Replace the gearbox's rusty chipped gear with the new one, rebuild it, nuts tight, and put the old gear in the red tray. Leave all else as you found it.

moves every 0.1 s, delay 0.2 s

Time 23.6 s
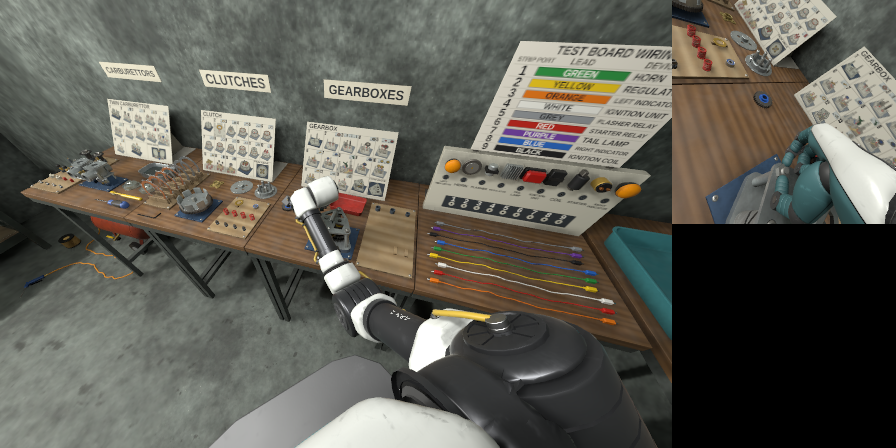C546 R482644393501600500471500596005t517532606i519560609m507544570r490540562l479539556e515617298 E471546

R499500500500447500500
R498500500500447500500m500500497r500500497l500500498
R498500500500448501500
R498499499500458501500m500500497r499501498l500501498
R499499499500477501500
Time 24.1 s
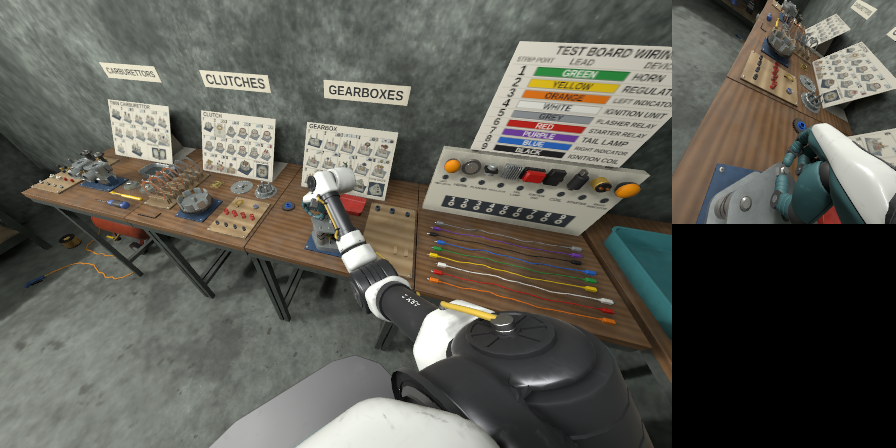C546 R482644394501600500406501534004t518533607i518560609m507544565r491540558l479540553e523607312 E471546

hold
Ri506475480m500501499r500502499l500501499
hold
Rt502520488i505479485
Rt501508496i502491495r500499500
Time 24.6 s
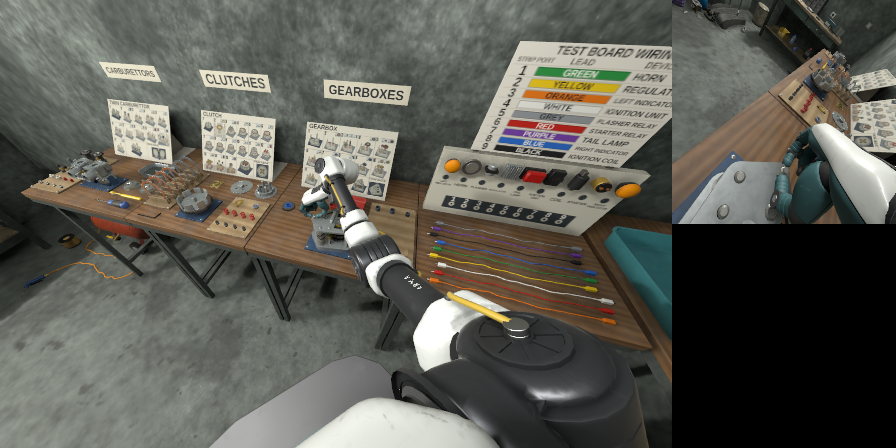C546 R482644393500600500401500514005t518533607i518560609m507545563r490542556l478541551e523602316 E471546

R499498499t500499500i500501500m500499501l500499501
Rt500496501i499503500
R499496499t500494501i499505500
R500490498t499490501i498510499m500499504r500500503l501499503
R500483498t499495500i499507499m500500506r500499504
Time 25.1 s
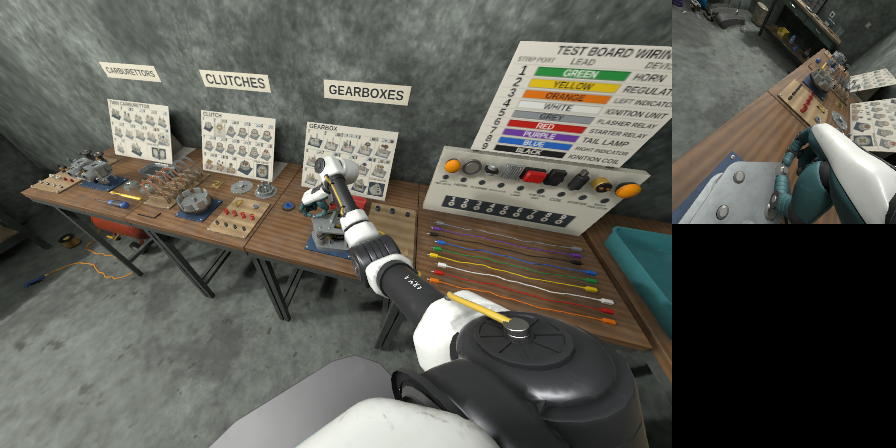C546 R482644393500600500401500514008t518530607i518562609m507544563r490541557l478540552e523602316 E471546

R503483497500503500500t499499499m500499507r500499507
R506487495500507500500i500500499m500500506l500500505
R511493492500512500500m500500505r500500504
R513496490500515500500i500499500r500500502
R515498489500517500500r500500502
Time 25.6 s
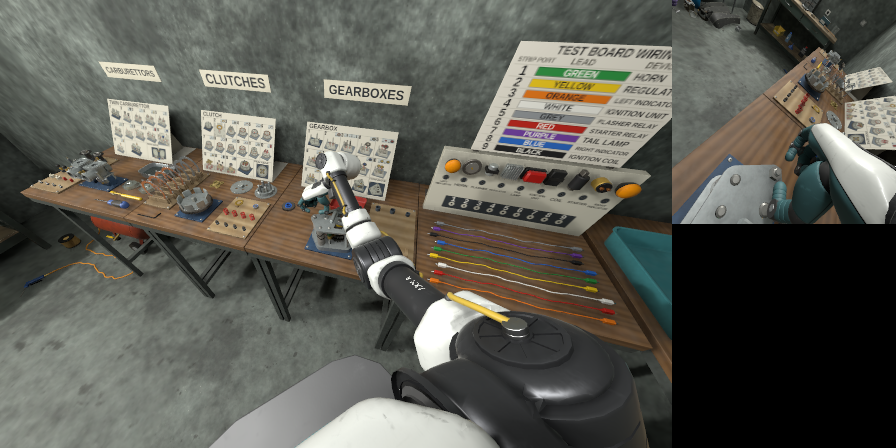C546 R483638392500600500402500521016t517525607i517569608m507543572r490540564l479539557e526605313 E471546

R516498489500518500500l501500501
R516499489500519500500
R516499489500519500500
R516498489500519500500
R516498490500518500500
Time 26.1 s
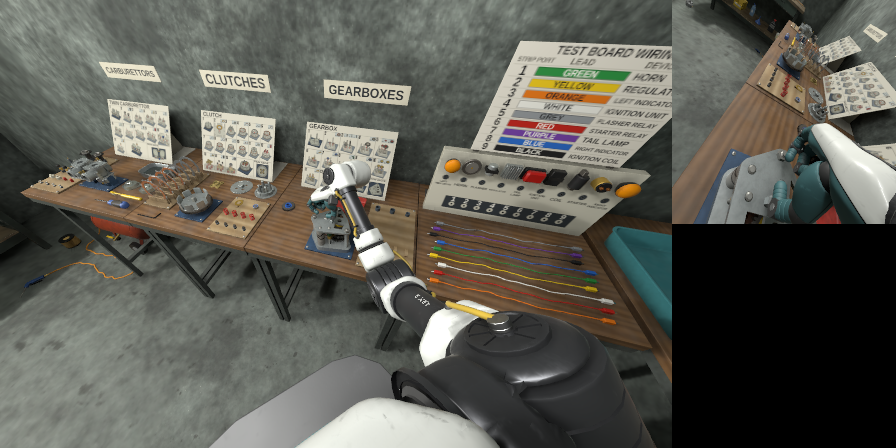C546 R491638388500600500414500551015t517525607i517568608m507543574r490540566l479539559e534616304 E471546

R515499490500518500500
R515499489500518500500
R515498489500518500500
R516498489500518499500
R516499489500519499500
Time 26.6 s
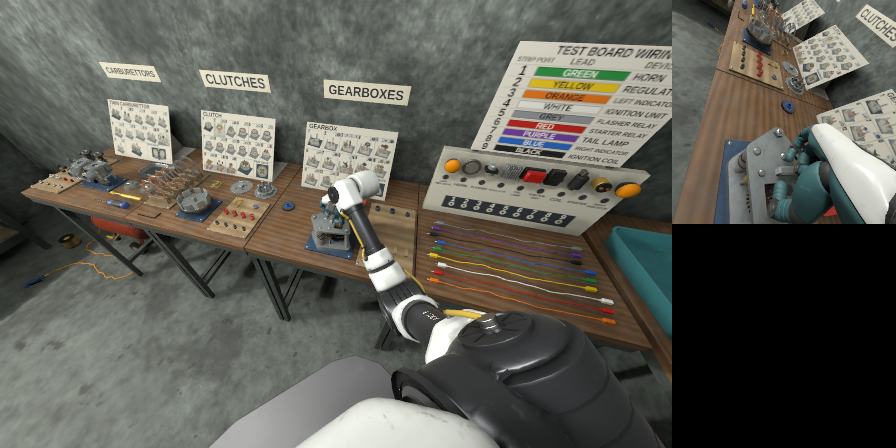C546 R501638382499600500438499578015t517525607i517568608m507543574r490540566l479539559e540622296 E471546

R515499489500519500500
R515498490500518500500
R514499490499517499500
R511503492500514499500
R508509494500510500500
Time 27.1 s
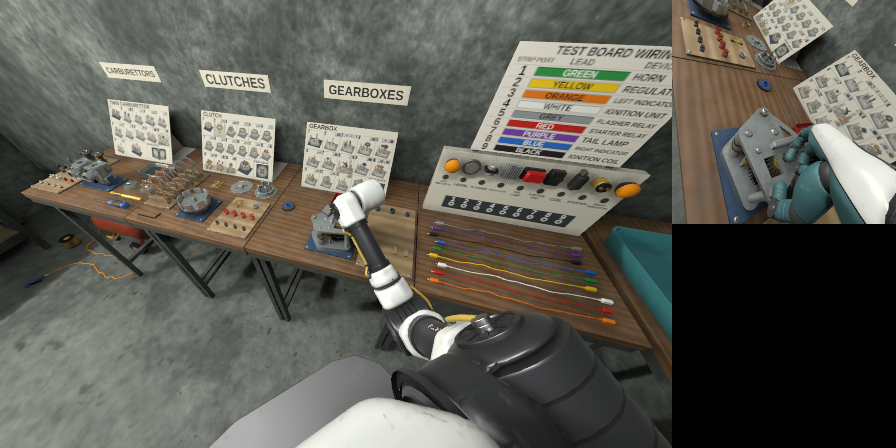C546 R508638378500600500464499593015t517525607i517568608m507543574r490540566l479539559e543626289 E471546

R505513496500505500500
R502514498
R500509499
R499504499
hold
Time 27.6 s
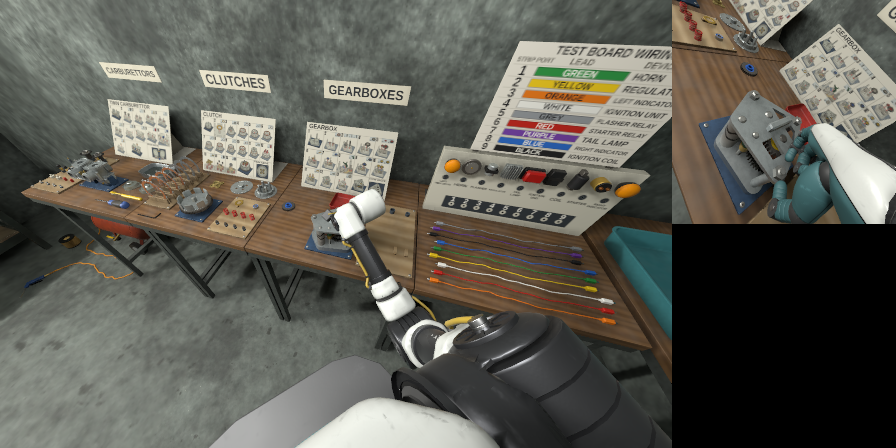C546 R511644376500600500476500597015t517525607i517568608m507543574r490540566l479539559e544628285 E471546

hold
hold
Rt501505500i501495500
hold
Rt500504500i500495500
Rt500502500i500495500
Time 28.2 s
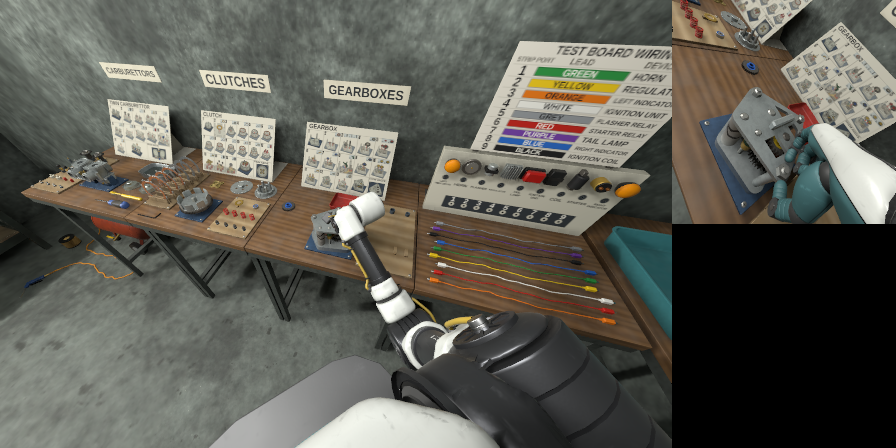C546 R511644376500600500475500597011t518529607i518565608m507543574r490540566l479539559e544628285 E471546

Ri501495500
Rt500502500i501495500
Rt500503500i500500499
Rt500501499i500499499
Rt501508496i502491495m500500499r500501499l500500499
Rt502517490i504481489m500500497r500500497l500500497
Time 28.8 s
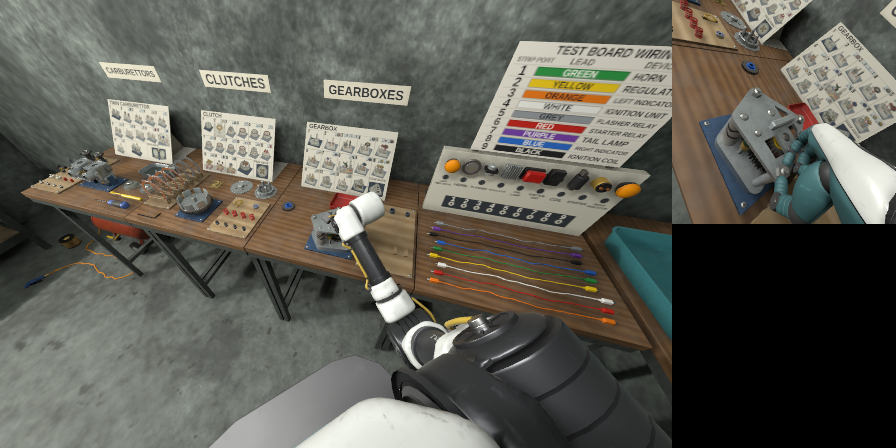C546 R511644376500600500475500597006t518532607i518561608m507543574r490540566l479539559e544628285 E471546

Rt503524485i505476483
Rm500500497r500500497
R499498499500491500500t503525484i505475482m500500497r500500497l501500498
R499498499500471500500m500500497r500500497l501501498
R499499500500454500500i506475481m500500497r500500497l501501498
R498499500500448500500m500500497r500500497l500500498
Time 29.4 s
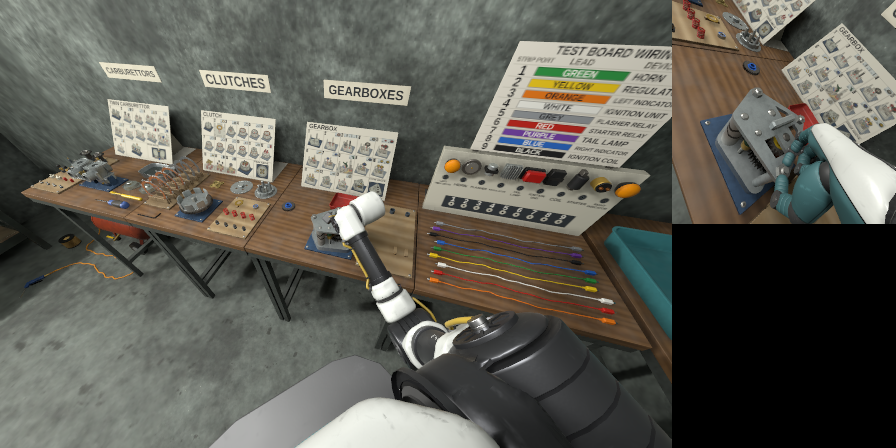C546 R511644376500600500466500594004t518533607i519560609m507543569r490540562l479540556e549627287 E471546

R498499500500446500500
R498499499500447500500m500500497r500501498l500500498
R498499499500456501500
R498499499500476501500
Rm500501498r499501499l500501499
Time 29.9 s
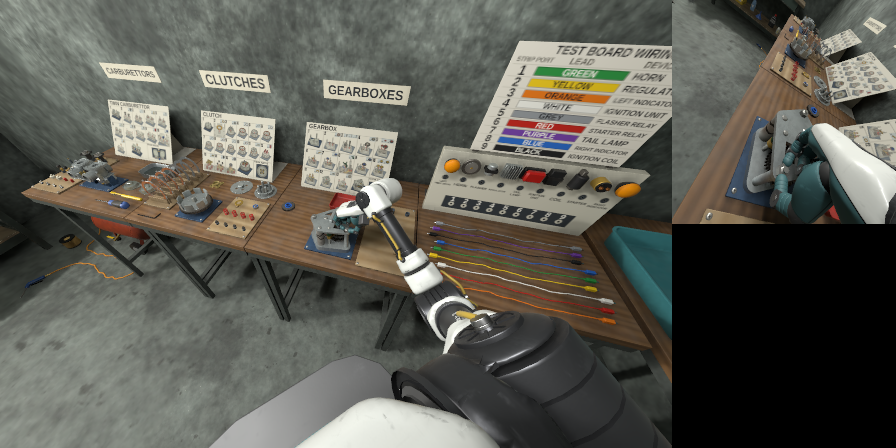C546 R511644376501600500403501524004t519533607i518560609m507544565r491541558l479540552e558616300 E471546

hold
hold
R499498499t501515492i503484491
Rt500501499i500498499m500499501r501500500
R499497498t500498500i499502500l500499500
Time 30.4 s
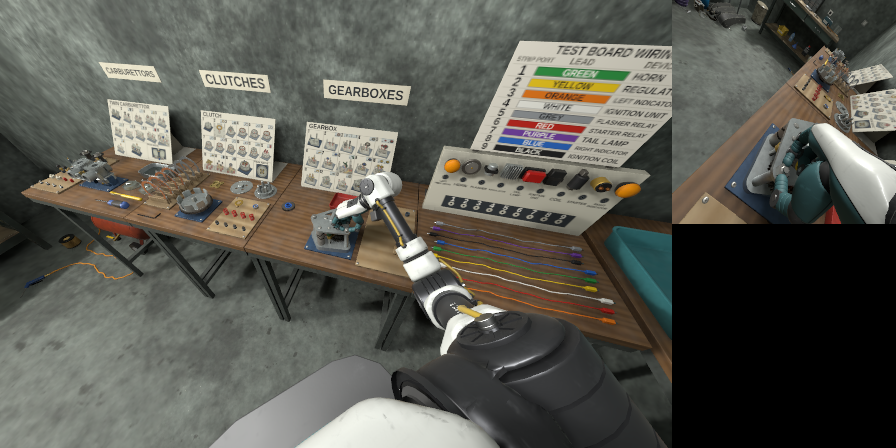C546 R511644377500600500402500518004t519533607i518560609m507545563r490541557l478541552e558615302 E471546

R499495498t500495501i498504500
R500488499t499492500i498511499m500500502r500499502l500500502
R500481499t497480503i497521502m500500506r499499504l501499504
R500481498500503500500t497481511i497526515l500499503
R500486497500508500500t498479516i499518516m500500506r499500506l500499505
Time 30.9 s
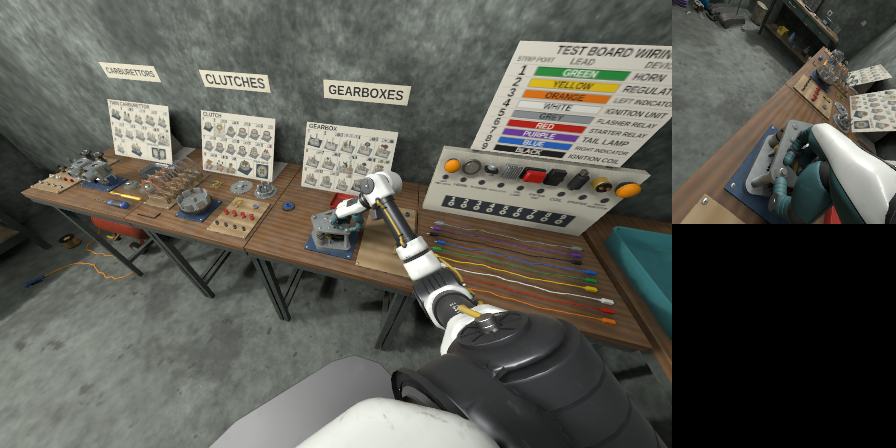C546 R511641376500600500402500518014t518526607i517567609m507544565r491541558l478541553e559614303 E471546

R500492496500512500500t500487513m499500505r500500504
R500495495500516500500t501494506i501503503r500500504l501500504
R500496495500518500500t500499501m500500503
R500497495500519500500t500499500
R500497495500519500500r500500501
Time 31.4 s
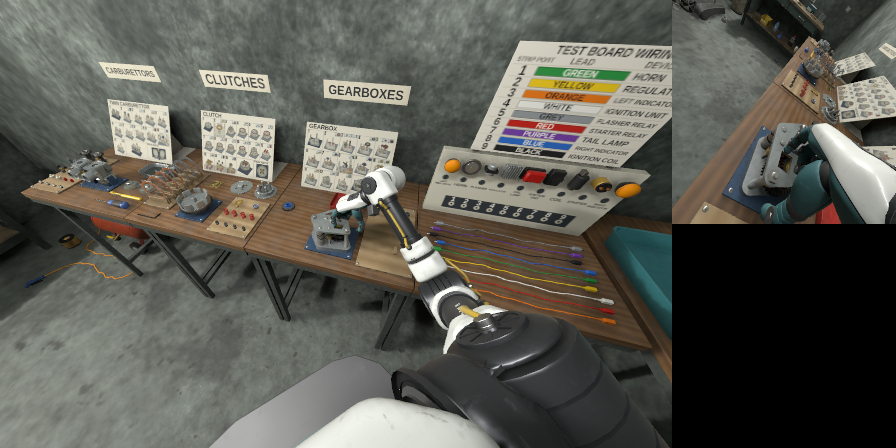C546 R511637375500600500407500536050t516502624i515591625m506543573r490540565l479539559e562616299 E471546

R500497495500519500500t499498500
R500498495500519500500
R500498495500519500500t499500500
R500497495500519500500
R500497495500519499500
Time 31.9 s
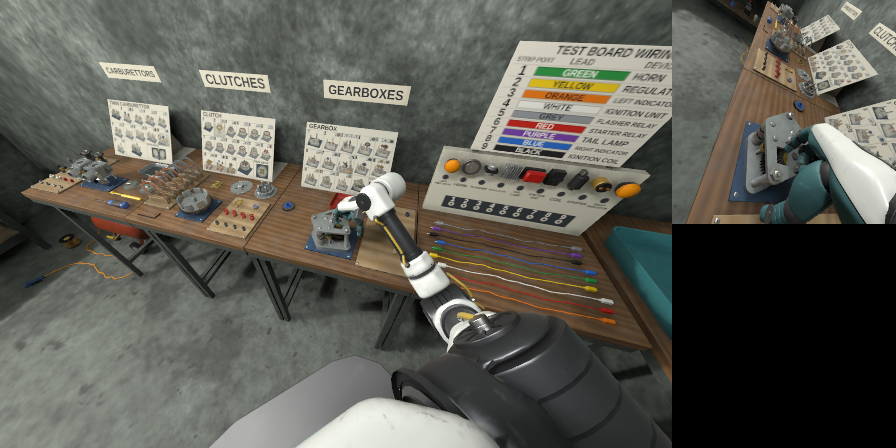C546 R511636373499600500427500568052t515501624i515592625m507543574r490540566l479539560e561620293 E471546

R500497494500520499500
R499497494501520499500
R499497495501519499500
R500498495500519500500
R500498496500518500500
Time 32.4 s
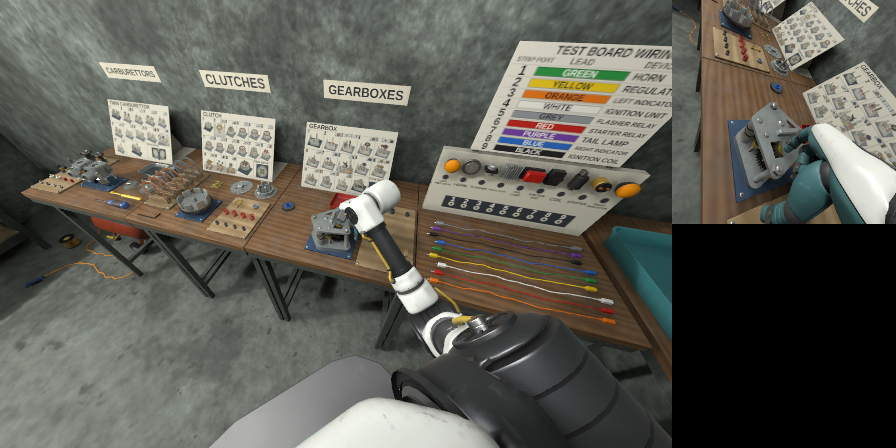C546 R512635371500600500455500590051t515501624i515592625m507543574r490540566l479539560e552626287 E471546

R500499496500516499500
R499503496500512499500
R499509496500508499500
R500511494500505500500
R501509492
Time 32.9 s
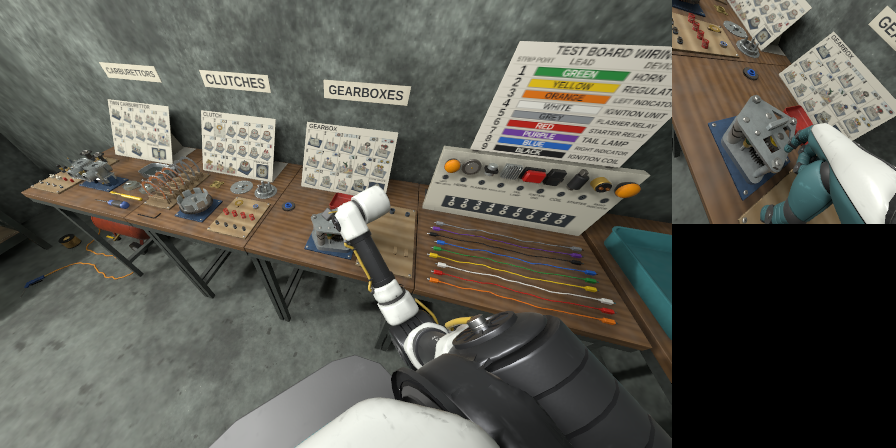C546 R512636369500600500478500598051t515501624i515592625m507543574r490540566l479539560e543629282 E471546

R501505494
R500501497
hold
hold
R495500495i499497501
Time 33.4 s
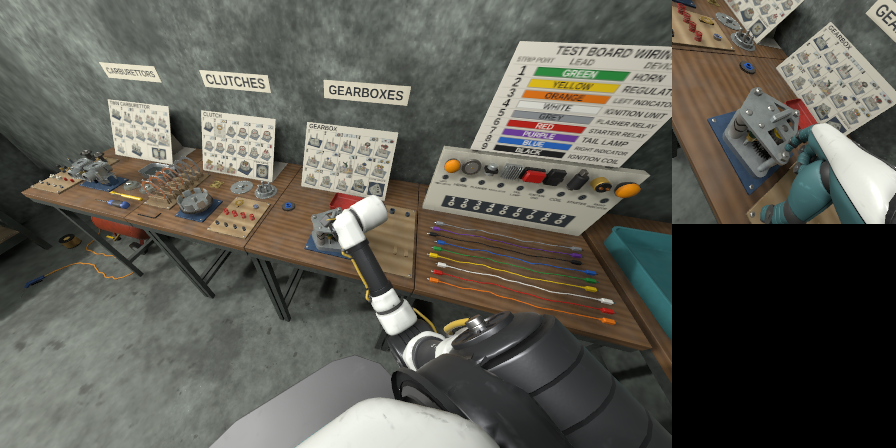C546 R512639368500600501481499598053t515501624i515594625m507543574r490540566l479539560e543630279 E471546

R491500490
R492500487
R498499486i501493501
R506499488i501491501
R513500493i500490501
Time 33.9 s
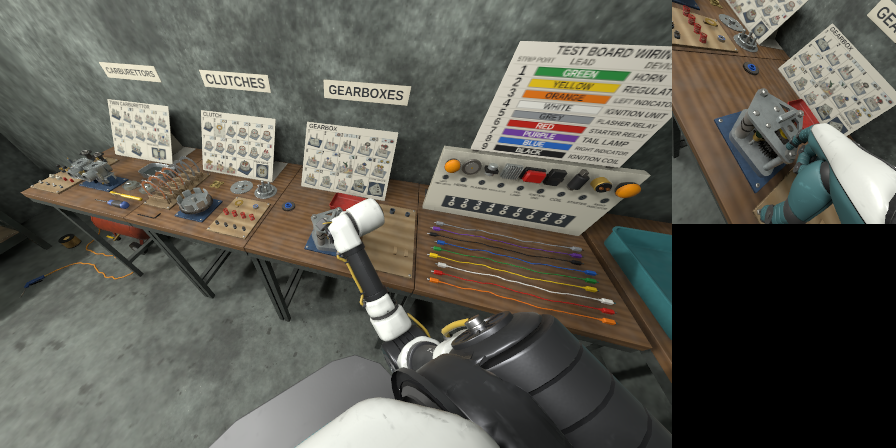C546 R510639364500600501481499598054t515501624i515598625m507543574r490540566l479539560e540632276 E471546

R518499500i499490501
R520498507i496491501
R512497512i496500500
R500498512i498503500
R488499507i500505499
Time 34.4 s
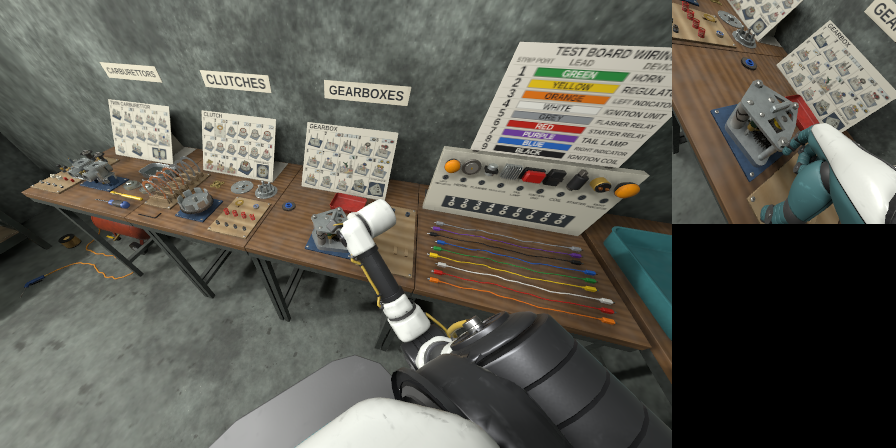C546 R517639366500600500481500598049t515501624i515586626m507543574r490540566l479539560e551630278 E471546

R482499502i501505499
R481499497
R483499493i503501500
R491500488i504496501
R499500486i503494502
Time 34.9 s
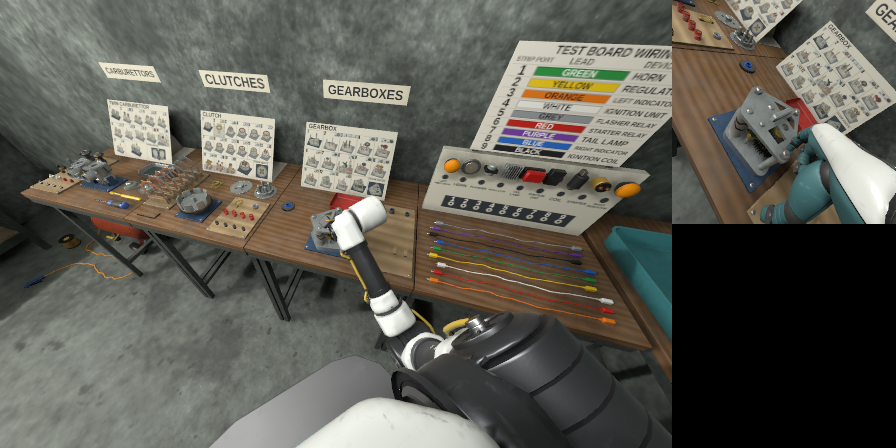C546 R510639366500600500482500598054t515501624i514597624m507543574r490540566l479539560e540631278 E471546

R508499489
R513498494i499495501
R517498500i499496500
R518498507
R512498512i497503500
